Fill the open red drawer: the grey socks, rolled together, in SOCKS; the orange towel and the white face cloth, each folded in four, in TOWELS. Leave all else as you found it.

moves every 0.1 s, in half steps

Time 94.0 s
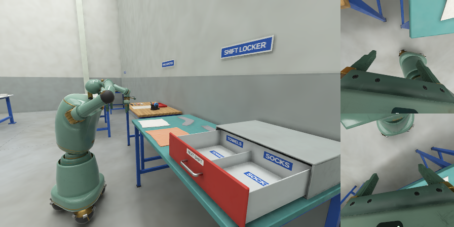C512 R370568599499600500493500600110e392532532 L383591700500600501507501400110e318523729

R498500500 L498498500
R498494500 L498494500
R496484500e487476495 L498484500e495472487
R496472500500500498500e477458489 L496472500500500498500e494448481
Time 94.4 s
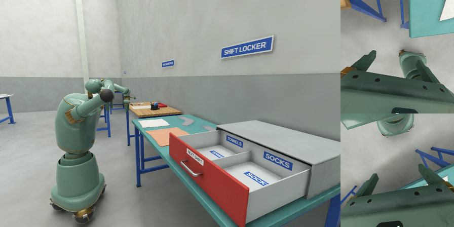C512 R370566599499600499493501600110e391530532 L383589700500600501507501400110e317520727

R494460497e473448489 L494460499e494436481
R494452499e471442489 L496452500e494436481
R498444500e467438490 L498444500e492436479
R500450500e473446493 L500448500e494444485
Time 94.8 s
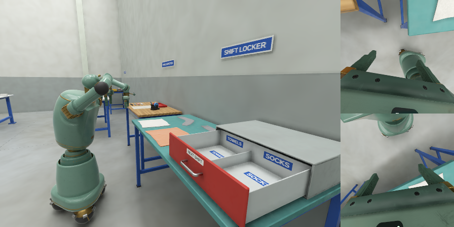C512 R369555599500600500493500600110e385518530 L382578700501600501507501400110e315506723

R498456500e477452493 L498454500e497450490
R498458500e479454494 L498460500e497452492
R500458500e479454494 L500458500e497454492
R500460500e480456496 L500460500e499456494
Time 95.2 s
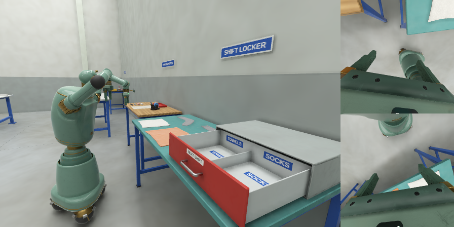C512 R369546599500600500493500600110e380507528 L382569700501600501507501400110e315496721

R498460500e480456496 L500460500e499456494
R498462500e482458496 L500462500e499456494
R500462498e482458496 L498460500e499456494
R500458498e480456496 L498458500e499456494
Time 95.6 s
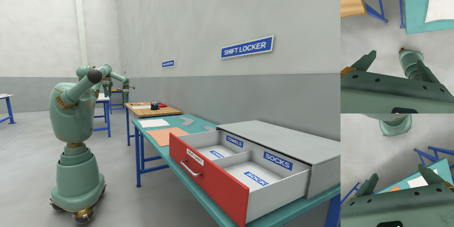C512 R369538599500600500493500600110e376498528 L382560700501600501507501400110e315486719

R500460500e482456498 L500460500e499458494
R500462500e484458498 L500462500e501460494
R502462500e484458498 L500464500e500460496
R502462500e484456498 L500462500e502458496
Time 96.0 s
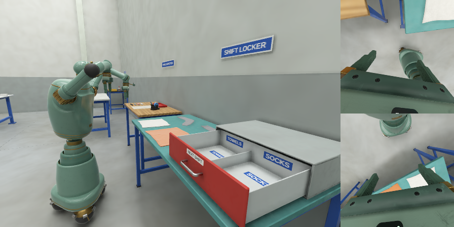C512 R370530599500600500493500600110e372489527 L382552700501600501507501400110e315477718

R500468500500500500500e486460498 L500468500500500500500e506458497
R500478500e490470497 L500480500e506468497
R502492498e496486498 L502492500e506486499
Re498498498
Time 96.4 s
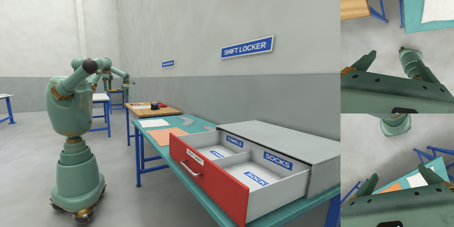C512 R370526599500600499493500600110e370482527 L383549700501600501507501400110e316471718

hold
R498496500500500500500 L498496500500500500500
hold
hold
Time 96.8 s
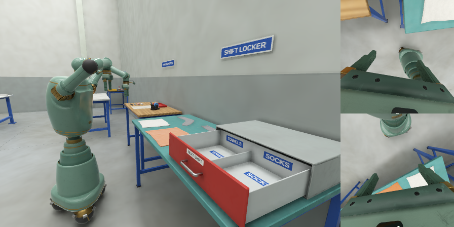C512 R370526599499600500493500600110e370482527 L383549700501600501507501400110e316471718

L498498502
L493498511498504500500
L485496523496508500500
L476494534494512497500
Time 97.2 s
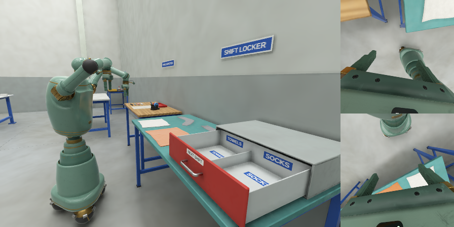C512 R370526599499600500493500600110e370482527 L381548703501600499503499400110e314473720

L469496541492518497500e454526535
L463504546490524497500e450536539
L459512544486532497500
L456522537484540496500
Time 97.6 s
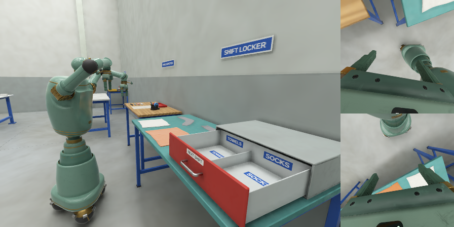C512 R370526599499600500493500600110e370482527 L373550713503599489482490402110e302481729

L459532530483548494500
L464542512481558492500
L473552493477570489500e481612542
L485556474477580487500e504624537
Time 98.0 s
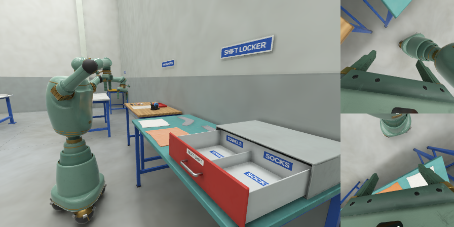C512 R370526599500600500493500600110e370482527 L366560714501596472440478423110e294502739

L499556458480590482500e523626527
L513552439482598478500e549620515
L526544426487606472500e570606504
L535536419491610471500e587592491
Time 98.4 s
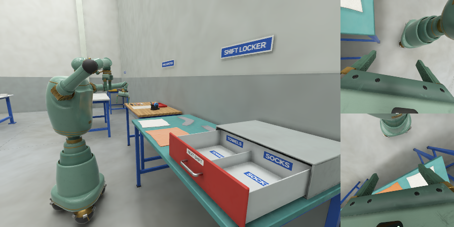C512 R370526599500600499493500600110e370482527 L370571701492593463401487489110e303528743

L543520416495614467500e601570481
L545508418502612466500e606548471
L547498421506610466500e604528465
L546488427509604469500e603510459
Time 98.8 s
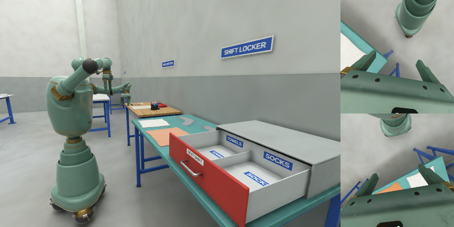C512 R370526599500600499493501600110e370482527 L380572684487596474426508567110e326539737

L543482434513596471500e593496456
L540478442517586474500e581486456
L533476451517574476500e569480459
L526478461516560482500e554480466
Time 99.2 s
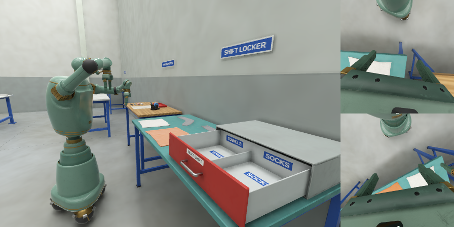C512 R370526599500600499493501600110e370482527 L388568672495600493481506598110e344537728

L521480470514546485500e541480470
L516484480509532491500e526484479
L507492489507516495500
hold
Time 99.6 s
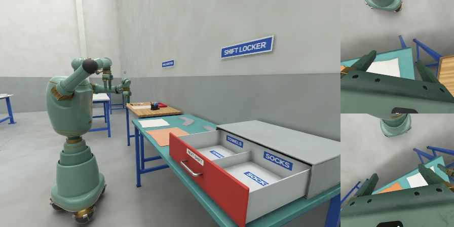C512 R370526599500600499493501600110e370482527 L391565668500600501501499600110e351533723

hold
L498498500498500500500
L498498500
hold
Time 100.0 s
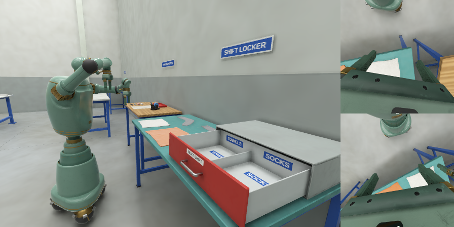C512 R370526599500600499493500600110e370482527 L391565668500600500501500600110e351533723

R498500502502500502500
R496502504504500504500
R493502507507500507500e500504496
R489504513511500509500e501504494
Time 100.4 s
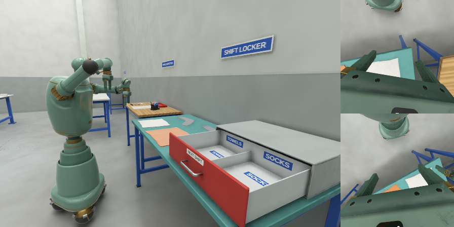C512 R369527600496600503493496600110e370483526 L391565668500600500501500600110e351533723

R484504516513500513500e503508492
R482504520518500516500e505514489
R479504526522502520500e507518487
R474498531525504525500e508520483
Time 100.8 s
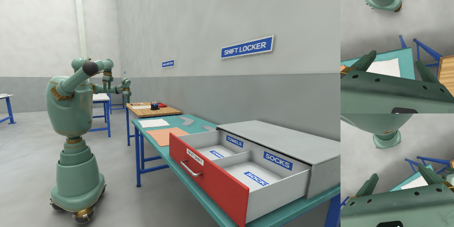C512 R365528605482597517496482598110e371486524 L391565668500600500501500600110e351533723

R470494535529506529500e508524481
R469486541535510534500e507526477
R471476543536514538500e505526472
R475466548540520543500e505528472
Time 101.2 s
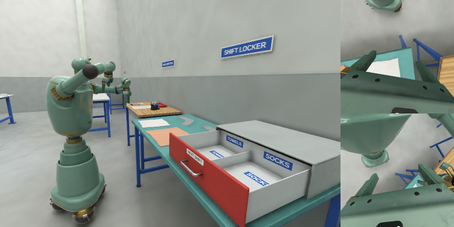C512 R359524614462582542512459591110e373490520 L391565668500600500501500600110e351533723

R480454550541524549500e507534473
R491442549543530553500e505538468
R509432547542536557500e503538468
R529424543543542563500e502540466
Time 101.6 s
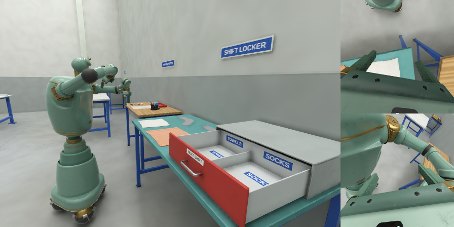C512 R358511625450546573551447568110e374497514 L391565668500600500501500600110e350533723

R552420536541548569500e500542466
R578422525538554573500e500544464
R605434511534560576500e496546463
R631452496529564582500e494544465
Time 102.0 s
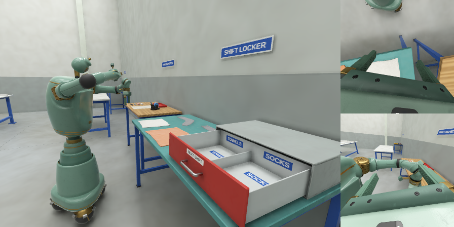C512 R377496629473502596593476527110e373506508 L391565668500600500501500600110e351534723

R649478478525566585500e492546465
R663512459521570589500e490544467
R667548440514572590500
R657586422506570591500
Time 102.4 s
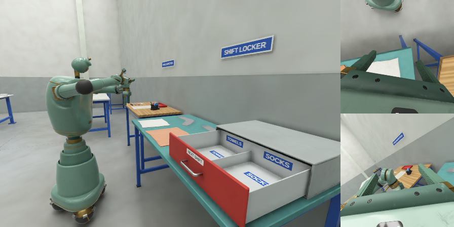C512 R412502620528490596589539478110e371514500 L391565668500600500501500600110e351533723

R636614410502568591500e485542472
R611624407500566591500e486536476
R580618410498562588500e491524487
R549604417497556582500e495514493
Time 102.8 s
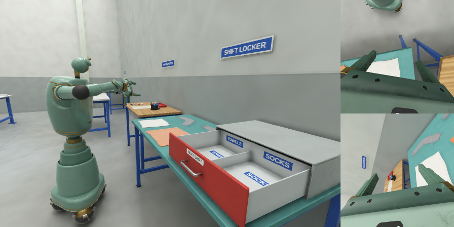C512 R433527601564523573530580448110e368521495 L391565668500600500501500600110e351533723

R523598422496552578500e496510496
R498598423492548576500e498508498
R478594425488544571500e498506498
R463584430487538567500e498506498
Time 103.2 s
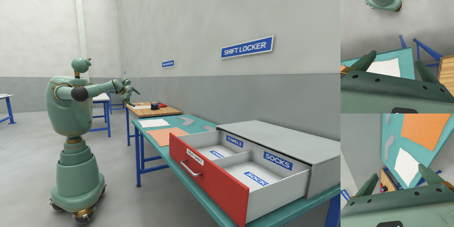C512 R432547585562562548467576444110e367524493 L391565668500600500501500600110e351533723

R451574434483534563500e500504500
R441564435482530558500e498504498
R436554441480524552500e498506498
R436542445479518546500e498506498
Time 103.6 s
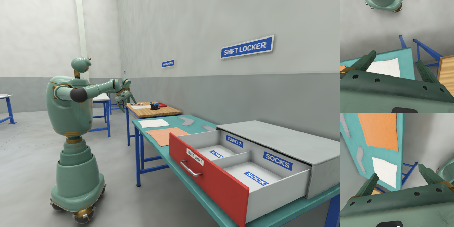C512 R419560571538588527430547446110e366525492 L391565668500600500501500600110e350533723

R437530449479514542500e500504500
R441520453480512536500e500504500
R446514456480508532500e500504500
R454510461483504528500e500502500
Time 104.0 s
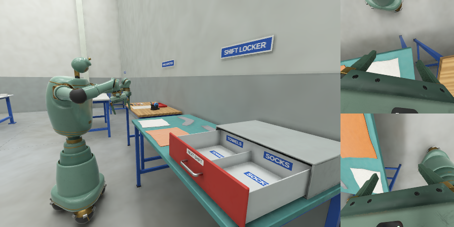C512 R408565561516598512418520447110e365526492 L391565668500600500501500600110e350533723

R461506466485502523500e500502500
R467502470486502519500e500502500
R473500475488500515500e500502500
R480498482491500511500e502502502
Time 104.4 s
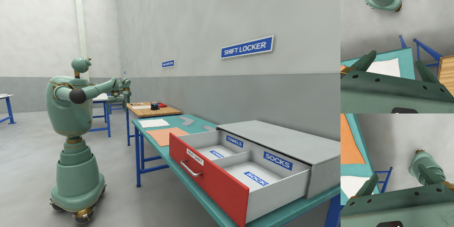C512 R401565555504600503416505446110e365527491 L391565668500600500501500600110e350533723

R485498486493500509500e502502502
R489498491495500508500
R493500493
hold
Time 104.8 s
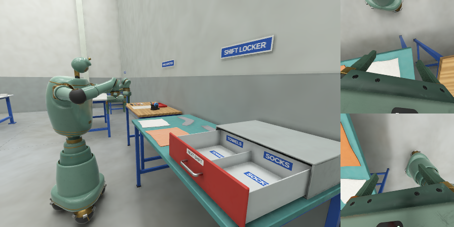C512 R399565553500600500416500446110e365527491 L391565668500600500501500600110e350533723

hold
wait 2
R498498500 B501499500
B502498501
B503497501
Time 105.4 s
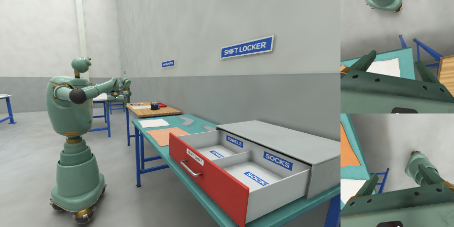C512 R400565553500600500416500446110e365527491 L392565668500600500501500600110e351533723

B505495502
B506494502
B507493503
B508492503
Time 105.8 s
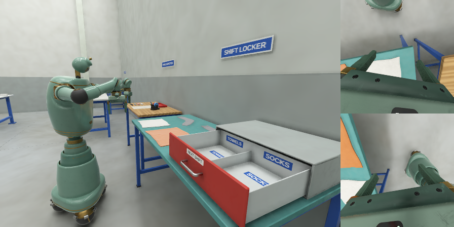C512 R403565551500600500416500445110e369527489 L394565666500600500500500600110e353533721

B509491503
B510489504
B511488504
B512487505
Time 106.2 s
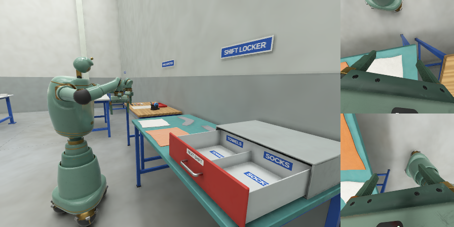C512 R409565548500600500417500444110e375527486 L398565663500600500499500600110e356533717

B514486505
B515485505
B516485506
B516484507
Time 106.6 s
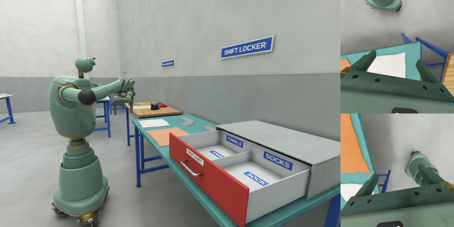C512 R417565544500600500418500443110e383527481 L404565659500600500498500600110e361533713

B517482507
B519481507
B520480507
B520479507
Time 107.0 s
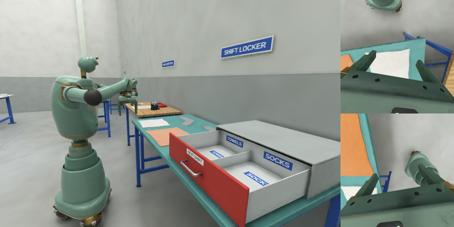C512 R427565539500600500419500441110e394527476 L412565654500600500495500600110e367533707

B521479508
B522478508
B522477508
B523477509
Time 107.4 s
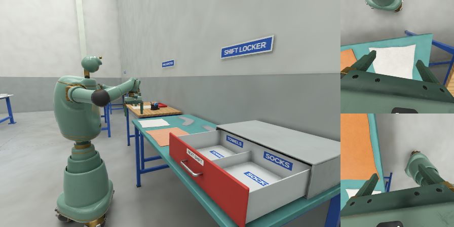C512 R438565534500600500421500439110e407527470 L421565648500600500493500600110e374533700

B524476509
B525475509
B525475509
B525474509
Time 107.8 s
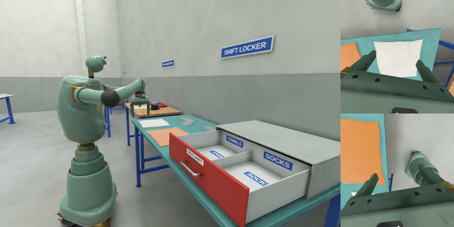C512 R452565528500600500422500437110e422527464 L431565642500600500490500600110e383533693

B526474510
B526474510
B527473510
B527472510
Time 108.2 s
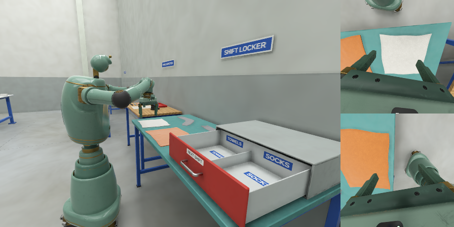C512 R466565523500600500424500435110e439527457 L442565635500600500487500599110e392533685

B527472510
B528472510
B528472511
B528472511
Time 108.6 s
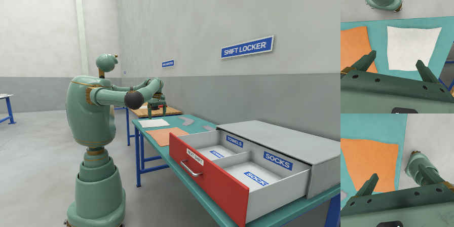C512 R481565517500600500426500432110e456527451 L454565629500600500484500599110e403533677

B528472510
B528471510
B528472510
B528472510
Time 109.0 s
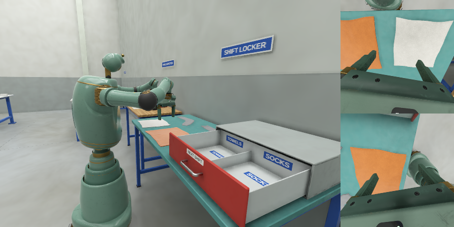C512 R497565512500600500428500430110e473527445 L466565623500600500481500598110e413533669

B528472511
B527472511
B527472510
B527473510
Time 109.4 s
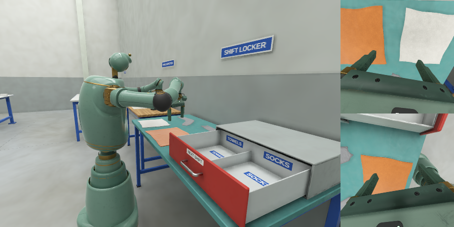C512 R512565508500600500431500428110e491527440 L478565617500600500478500598110e424533662

B527473510
B527473510
B526474509
B525475509
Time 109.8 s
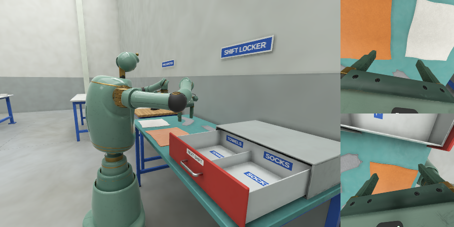C512 R527565504500600500433500426110e508527435 L490565612500600500475500597110e435533656

B524476509
B524476509
B524476509
B523476509
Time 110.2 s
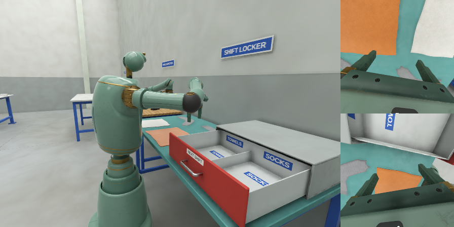C512 R541565501500600500435500424110e524527432 L500565608500600500473500596110e444533650

B522477508
B522479508
B521480508
B520480507
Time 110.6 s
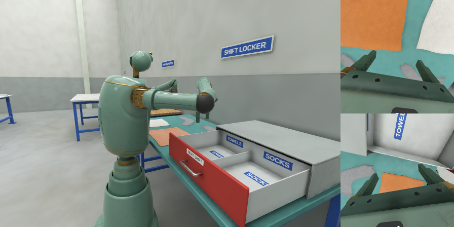C512 R553565499500600500437500423110e538527429 L510565605500600500470500595110e453533645

B518481507
B518481507
B517482506
B516484506
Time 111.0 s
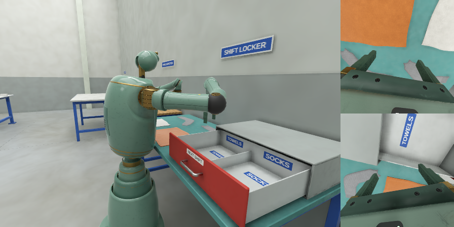C512 R563565496500600500438500421110e550527427 L518565602500600500468500595110e460533641

B515485506
B514486505
B513487505
B512488505
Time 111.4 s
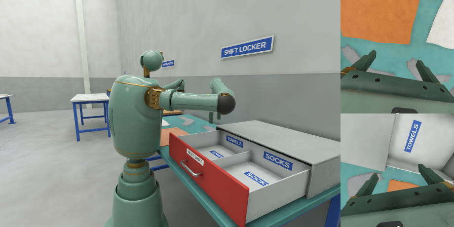C512 R571565495500600500440500420110e559527425 L524565600500600500467500594110e466533638

B511489504
B510490503
B508491503
B507492503
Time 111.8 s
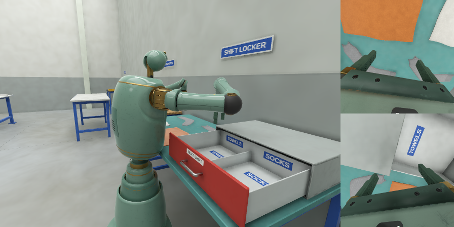C512 R577565494500600500440500420110e566527424 L529565599500600500466500594110e471533636

B506494502
B505495502
B504496502
B503497501
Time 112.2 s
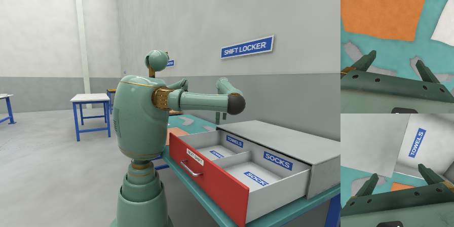C512 R579565494500600500441500419110e569527424 L531565598500600500465500594110e473533635

hold
hold
hold
R497502524500500500460 L521510508500500498460e508502497
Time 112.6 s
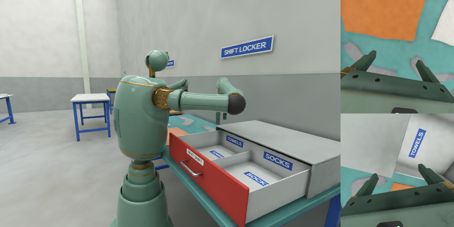C512 R579565495500600500441500419110e570527424 L531565599500600500465500594110e473533635

R497504550500500500460 L546522519502500496460e519510492
R496508574500500500460 L567532529503500494460
R495508586500500500466 L579536533503500492472
R494508592 L585540533503500490500
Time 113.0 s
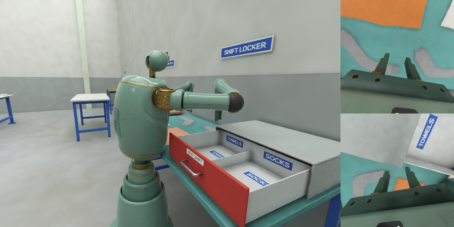C512 R578567511499600500441499419044e574527437 L546572605504600501465500594044e480538632

R494510592 L587542536503500488500
R494522588 L587542536503500488500
R495536582 L589540536503500488500
R496552570 L589540536505500489500
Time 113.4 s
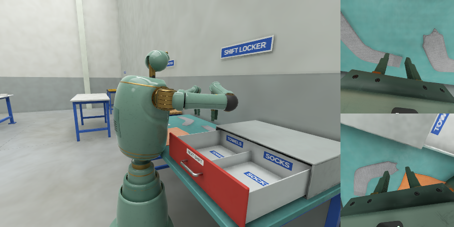C512 R577573529499600499441499419044e575530456 L565581613510599503466501594044e490547623

R495564562e490556559 L587542536505500490500
R496572556 L585540535505500490500e555518440
R496574554 L585538535505500489500
R497564544 L571534530505500489500
